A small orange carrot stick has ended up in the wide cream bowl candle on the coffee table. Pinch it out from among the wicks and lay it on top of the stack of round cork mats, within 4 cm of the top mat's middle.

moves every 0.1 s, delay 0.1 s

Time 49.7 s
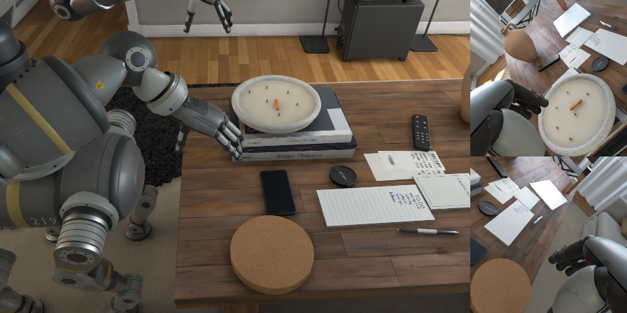C544 R490608368500600500600500503081t513490603i518589604m503590605r489590602l476588586e408577315 L484600466500600500400500496080t513510603i518411604m503411605r489410602l476412586e395594489

hold
R500504500e498505503 L500504500
R499513500500500501500e495515508 L499514500500500502500e499509498
R498523500500500502500e493524511 L497530500500500505500e497515498
R499527500500500502500e493527511 L495544500500500508500e495517499
R500526500e493526511 L493549500500500509500e494517499
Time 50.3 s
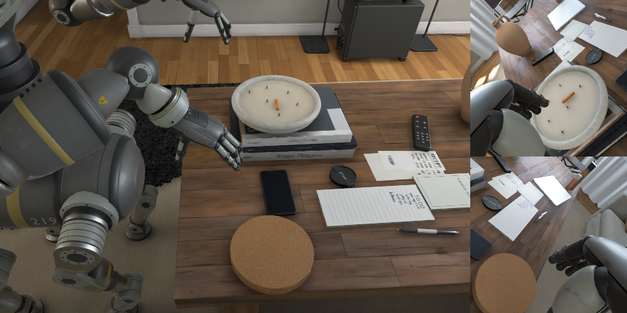C544 R490616368498600500600502503081t513490603i518589604m503590605r489590602l476588586e406582317 L483610466495600500400495496080t513510603i518411604m503411605r489410602l476412586e394597488

R500522500e493524510 L491545500500500509500e495516499
R500521500e493522509 L490542500500500509500e496515500
R498523500500500502500e497519505 L492534500499500507500e497515500
R497517500e500514500 L495520500499500504500e500514501
R499506500500500501500
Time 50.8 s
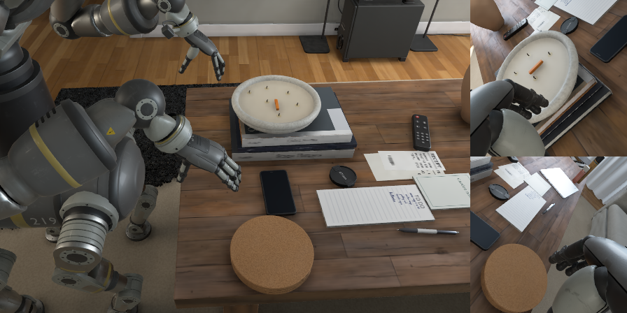C544 R489629368495600500600505503081t513490603i518589604m503590605r489590602l476588586e403595322 L477632466479598499402479497080t513510603i518411604m503411605r489410602l476412586e391606488

R500500500
hold
hold
hold
Rm500499500
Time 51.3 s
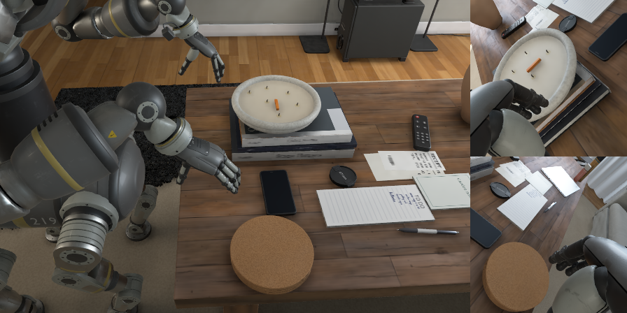C544 R489629368495600500600505503081t513490603i518589604m503590605r489590602l476588586e404596322 L477633466479598499402479497080t513510603i518411604m503411605r489410602l476412586e392608488

Ri498500500m500487500r500493501l500499501
Ri497500500m500460488r500468497l501483506
Ri496500500m501453471r501447475l505456499
Ri497500500m502464460r502455458l506447476
Rm502485469r502477462l504465460
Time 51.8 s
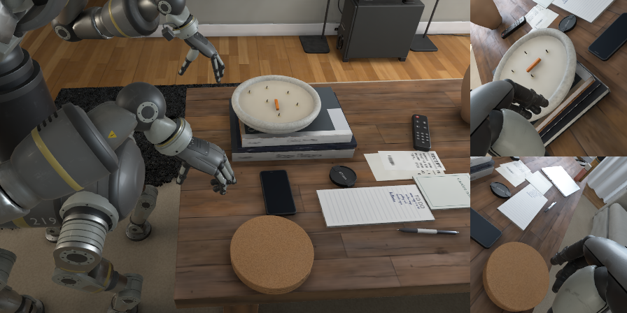C544 R489629368495600500600505503065t513490603i514589604m504545586r491545590l480556590e403596322 L477633466479598499402479497080t513510603i518411604m503411605r489410602l476412586e392608488

Ri499500500r501495479l502487468
Rr500499494l500500485
Rr500500495l501500496
R502500503t500503501i500497501l500501497
R506500508t500507501i500494501
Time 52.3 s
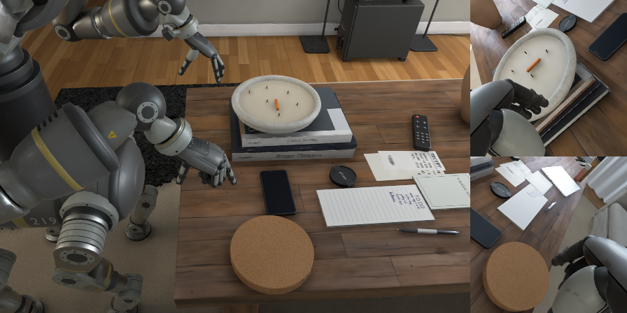C544 R489629368495600500600505503061t513489603i513589604m505537563r491533558l482532552e403596322 L477633466479598499402479497080t513510603i518411604m503411605r489410602l476412586e392608488

R511500514t500509499i500491498
R516500520t500510494i500490493
R521500527t500510489i500490489
R525500533500500499500t500511488i500491489
R527500538t500510491i500491493
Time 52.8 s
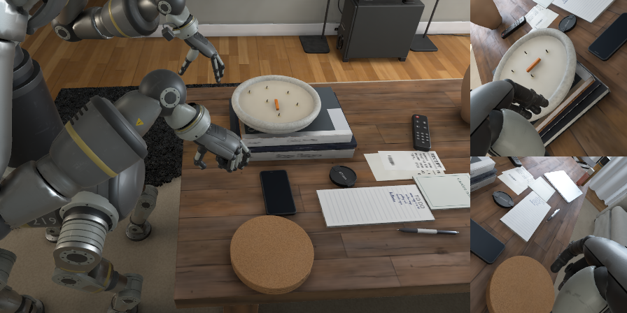C544 R497629379495600500600505503038t513505597i513573596m505537563r492534556l482533550e413605330 L477633466479598499402479497080t513510603i518411604m503411605r489410602l476412586e392608488

R527500542t501510496i501490497
R526500544t501510498i501490499
R525501545500499499500t500504500i500495500
R524502546t500502500i500495500e532506536
R523503547500500499500e539500525
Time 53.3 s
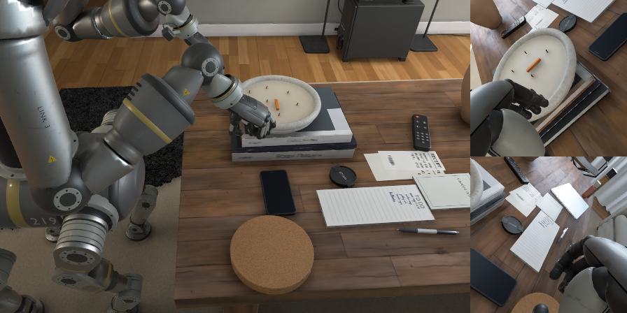C544 R511629403497600500600503504019t514517591i514560592m505537563r492534556l482533550e432615351 L477633466479598499402479497080t513510603i518411604m503411605r489410602l476412586e392608488

R521503547e546495514
R520505546t500503500i500499500e546492513
R519506547500500499500t500504500e536493524
R517506548t500502500i500499500e524495535
R515508548t501502499i501496499m500500499r500500499l500500499e517495539
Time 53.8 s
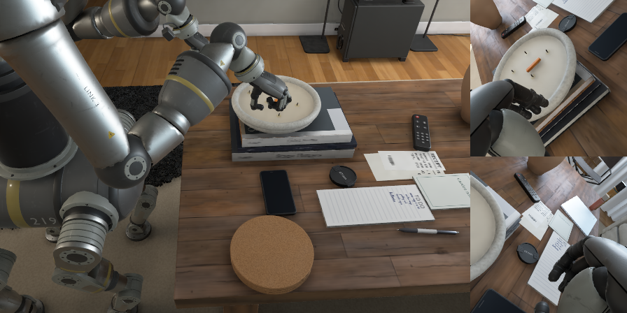C544 R522632428498600499600502504014t514520591i514557592m505537563r492534556l482533550e454612364 L477633466479598499402479497080t513510603i518411604m503411605r489410602l476412586e392607488

R514510548t501500500i500500499l501500500e516493538
R513513548501499499500t501501500i500501500l501500500e523488530
R511516548l500500501e531483524
R509521544500500499500e532479521
R507526539e529479522
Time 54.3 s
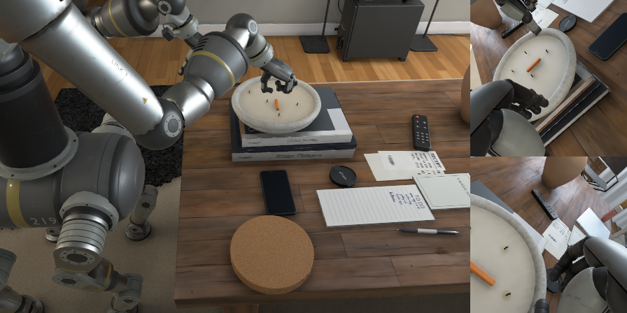C544 R528639455499600500600501505013t515522591i514557591m505537562r492534555l482533550e466607382 L477633466479598499402479497080t513510603i518411604m503411605r489410602l476412586e392607488

R506527531e523481519
R504528521e516484515
R502524512e511488509
R500519505e508492504
R500512501e505495501
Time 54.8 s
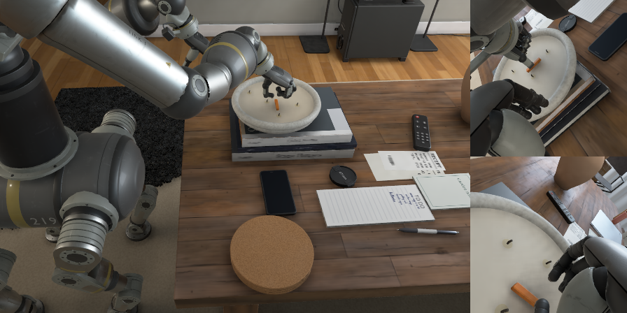C544 R530653467499600499600501504013t515522591i514557591m505537562r492534555l482533550e477597392 L477633466479598499402479497080t513510603i518411604m503411605r489410602l476412586e392607488

R500505500e502497500
hold
hold
hold
R500504500
R499508500e502499500
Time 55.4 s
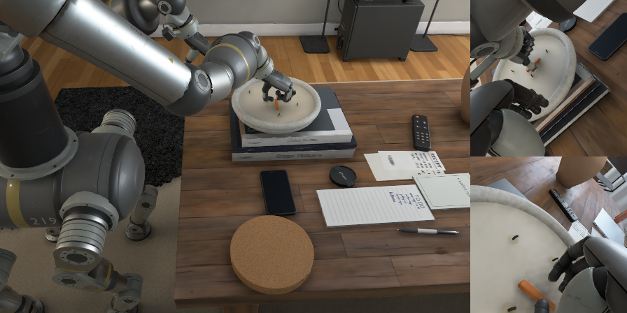C544 R530655467499600500600501504013t515522591i514557591m505537562r492534555l482533550e479596393 L477633466479598499402479497080t513510603i518411604m503411605r489410602l476412586e392607488

R499508500e504497500
R500507499500500499500e504497500
R500505500e503497500
R500504500e503497500
Re502498500
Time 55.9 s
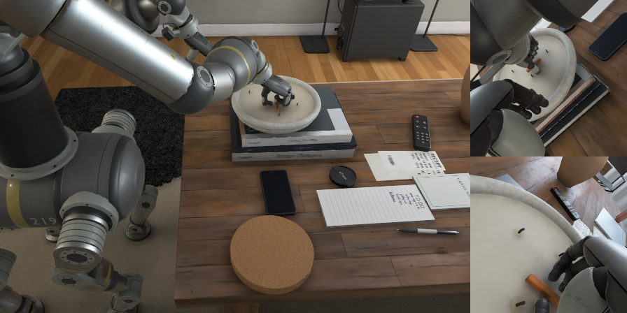C544 R530659467500600500600500504013t515522591i514557591m505537562r492534555l482533550e480595393 L477633466479598499402479497080t513510603i518411604m503411605r489410602l476412586e392607488

hold
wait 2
R500501500t500504500i500497500
Rt500505500i500495500e503497500
hold
R500501499i501496501
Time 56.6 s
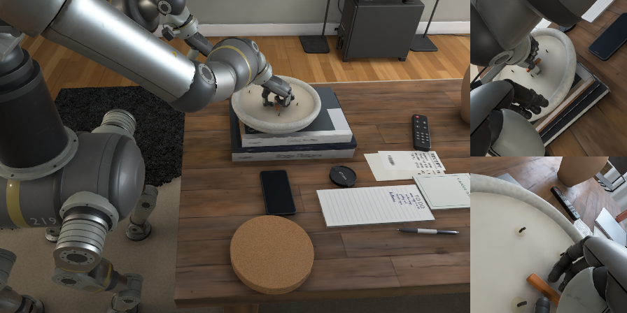C544 R530659467500600500600500505009t515524591i515555591m505537562r492534555l482533550e481594393 L477633466479598499402479497080t513510603i518411604m503411605r489410602l476412586e392607488

Ri501496501
Rt500501500i501496501
Rt500502500i500495500
Rt500503500i500495500
Rt500504500i500495500
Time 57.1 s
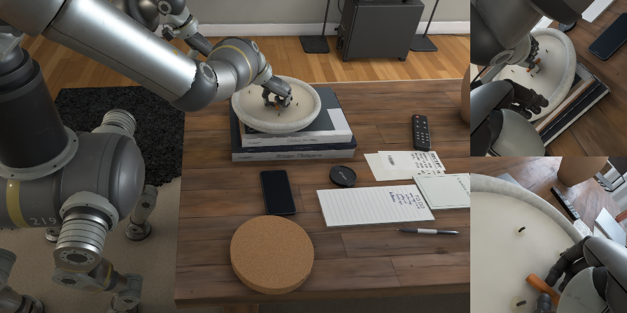C544 R530659467500600500600500504002t515528591i516548591m505537562r492534555l482533550e481593393 L477633466479598499402479497080t513510603i518411604m503411605r489410602l476412586e392607488

Rt500500499i500499500
R500502500t500502498i500498498m500500499r500500499l500500499
Rt501504497i501496497m500500497r500500497l501500498
R500500500i501497498
R500495499t501505499i501496499m500500497l501500498
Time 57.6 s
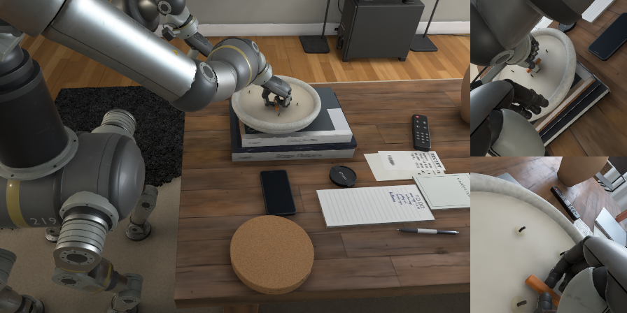C544 R530659467500600500600500504000t515529590i516546591m506537561r492534554l482533550e481593393 L477633466479598499402479497080t513510603i518411604m503411605r489410602l476412586e392607488

R500489496m500500497r500500498l500500498
R499483488r500500498e510497481
R498482479t500505498i500495498m500500497r500500498l500500498e513496471
R497484468e510498461
R497487459m500500498r500500498l501501498e505501454
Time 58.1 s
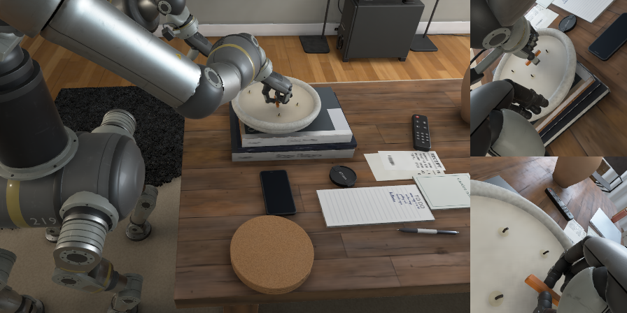C544 R530653462500600500600500504000t515529590i516546592m506537556r492533551l482533547e485592385 L477633466479598499402479497080t513510603i518411604m503411605r489410602l476412586e392607488

R496491452500500501500m500500498r500500498e501501449
R495495448e498500447
R495498447i501494497m500501498r500501499l500500498e495498447
R496501447e492496449
R496503447e489494450
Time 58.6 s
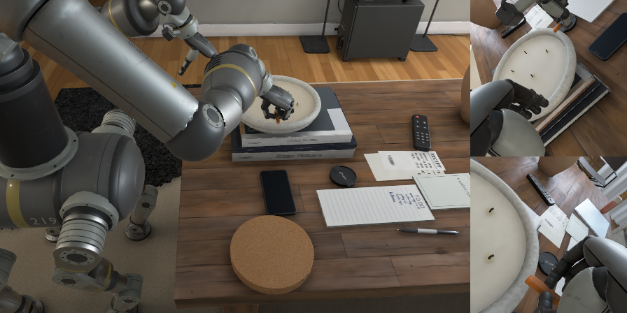C544 R528648436500600500600500505000t515529590i516546592m506537553r492534549l483534544e486592358 L477633466479598499402479497080t513510603i518411604m503411605r489410602l476412586e392607488

R495505447i501495497r499501499l500501499e487492452
R495507447e484490454
R496509448e482489457
R496512448e481488460
R496514449r500501499e481488463
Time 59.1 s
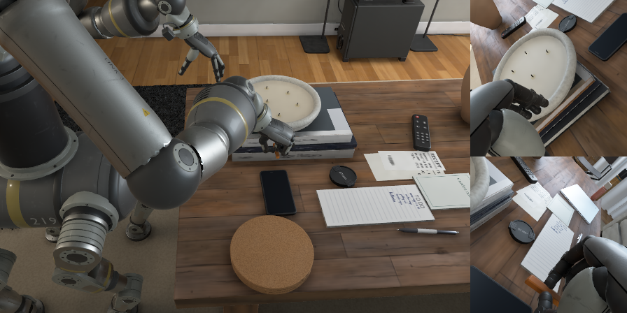C544 R526651408500600500600500505000t515529590i516545592m506538552r491535548l482535543e478588333 L477633466479598499402479497080t513510603i518411604m503411605r489410602l476412586e392607488

R495517450e480488467
R495520451e480489472
R496523452e481491477
R496528455e483494483
R498532462
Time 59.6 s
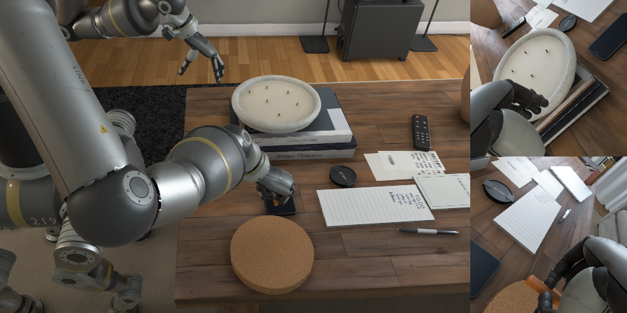C544 R524661380500600500600500505000t515529590i516545592m506538552r491536547l482535543e468582316 L477633466479598499402479497080t513510603i518411604m503411605r489410602l476412586e392607488

R498534470
R498532479
R499528488
R499522495
R499515498
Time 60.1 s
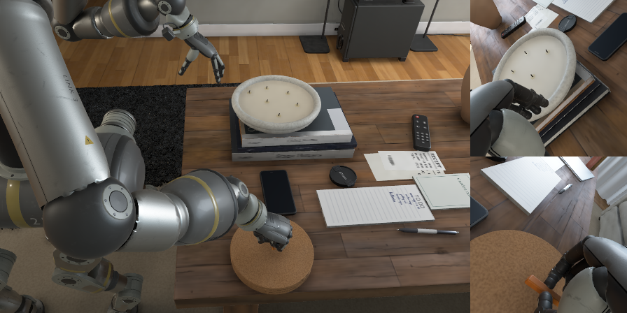C544 R523678366500600500600500505000t514529590i516545592m506538552r491536547l482535543e462585315 L477633466479598499402479497080t513510603i518411604m503411605r489410602l476412586e392607488

R500509499
R501506501
hold
hold
hold
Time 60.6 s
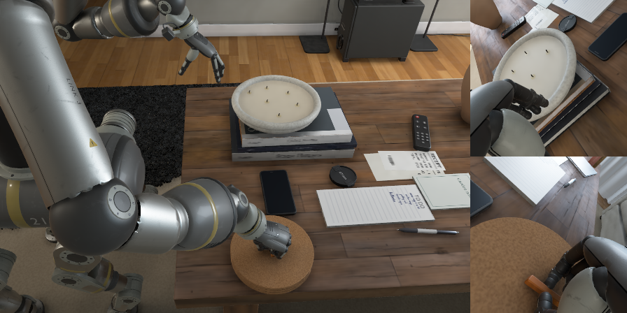C544 R523683366500600500600500505000t514529590i516545591m506538552r491536547l482535543e462588317 L477633466479598499402479497080t513510603i518411604m503411605r489410602l476412586e392607488

Rt501504499i501496498
Rt500501499i500499499
Rt500499500i500501500
hold
Rt500499500i500501500
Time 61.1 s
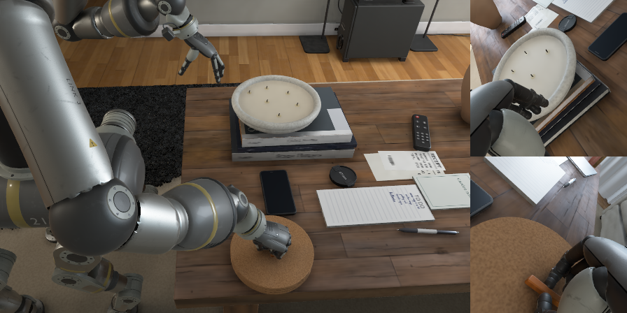C544 R523683366500600500600500505001t514528590i516546591m506538552r491536547l482535543e462588317 L477633466479598499402479497080t513510603i518411604m503411605r489410602l476412586e392607488

Rt500499500i500502500
Rt500497500i499504500
Rt500495500i499505500
Rt500495500
Rt500498500i499503501
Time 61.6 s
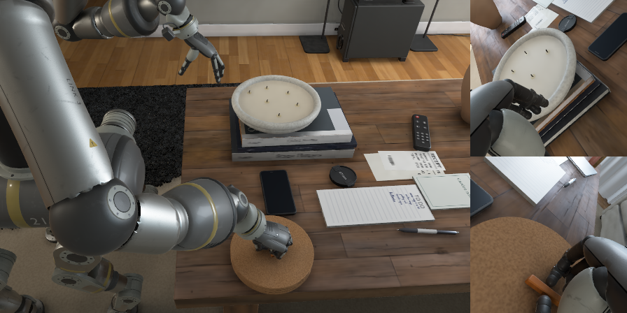C544 R523683366500600500600500505007t514524590i515550591m506538552r491536547l482535543e462588317 L477633466479598499402479497080t513510603i518411604m503411605r489410602l476412586e392607488

Rt500498500i499506501m500499502r500500501l500500501
R500494499t499495500i498511500m500500505r500497503l500499504
R499488499t499492501i498516500m500500505r500498505e503491492
R499480500t499490501m500500505r500499503
R497475501t499493500i499505500m500500504r500500502l501498503
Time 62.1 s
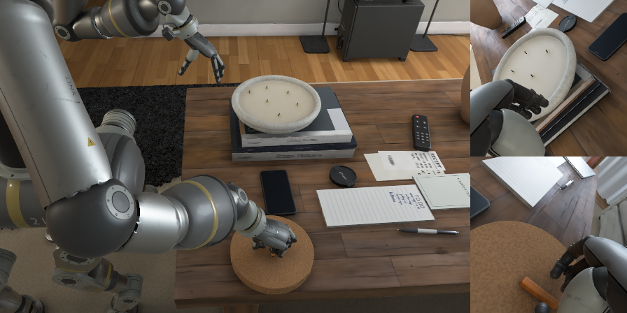C544 R523680365500600500600500505021t514517591i513564591m506538557r492533551l482534546e462586316 L477633466479598499402479497080t513510603i518411604m503411605r489410602l476412586e392607488

R495468500t500497499m500499504r500500502l501499503
R492465500t500500499i500499500
R488467501t500501500r500500502
R485472501t501501500r500500502l500500501e494483486
R486478501m500500501l500500501
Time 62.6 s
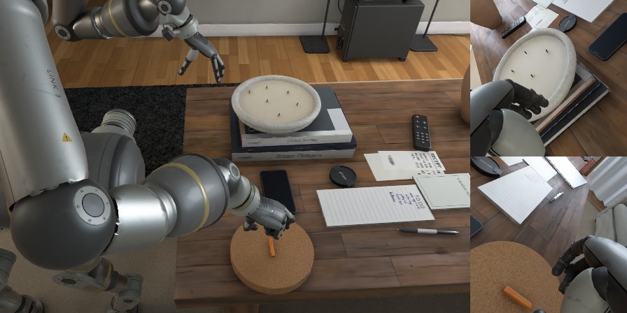C544 R518663366500600500600500505026t513513590i513566591m506537562r492533554l482533549e460577307 L477633466479598499402479497080t513510603i518411604m503411605r489410602l476412586e392608488

R489484501t500501500
R493492501t499500500r500500501
hold
hold
hold
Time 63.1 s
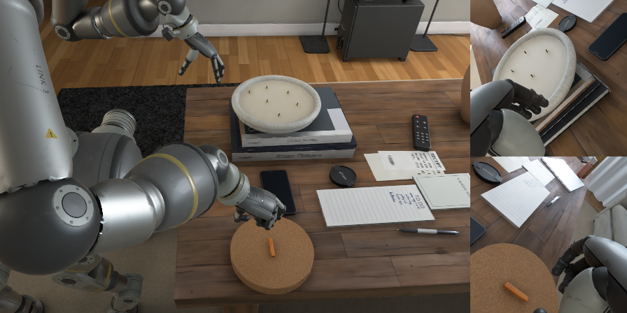C544 R514657366500600500600500505025t513513590i513566591m506537563r492533555l482533550e458573304 L477633466479598499402479497080t513510603i518411604m503411605r489410602l476412586e392607488

hold
hold
hold
hold
hold
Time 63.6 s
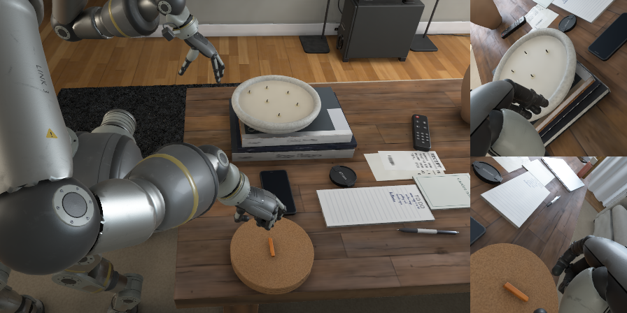C544 R514657366500600500600500505025t513513590i513566591m506537563r492533555l482533550e458573304 L477633466479598499402479497080t513510603i518411604m503411605r489410602l476412586e392607488

hold
hold
hold
hold
hold
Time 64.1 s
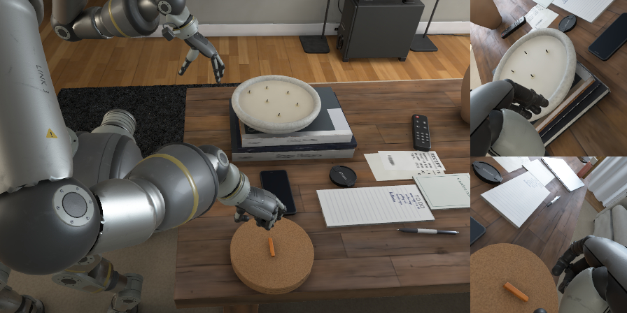C544 R514657366500600500600500505025t513513590i513566591m506537563r492533555l482533550e458573304 L477633466479598499402479497080t513510603i518411604m503411605r489410602l476412586e392607488

done
